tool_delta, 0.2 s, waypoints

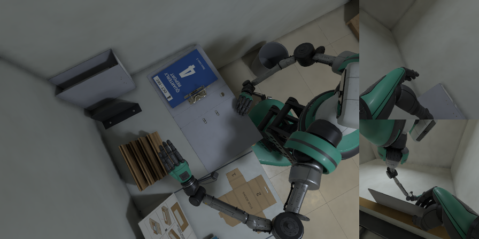R 326 1207 184, -46 0 -89, 0 -100 -1, 24, tips 15 27 125, 21 66 125, 4 66 126, -12 67 122, -27 69 109. L -42 887 1, -52 30 80, 16 95 -25, 96, tips 15 12 123, 21 -105 124, 4 -106 126, -13 -107 122, -28 -105 102. Base. Camera 2008, -1 99 13, 100 1 0

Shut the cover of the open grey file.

R500500506500500500499t500500500i500500500m500499500l500500500 L500500501t500500500i501499500m500500500r500500500l501501500 B500500500
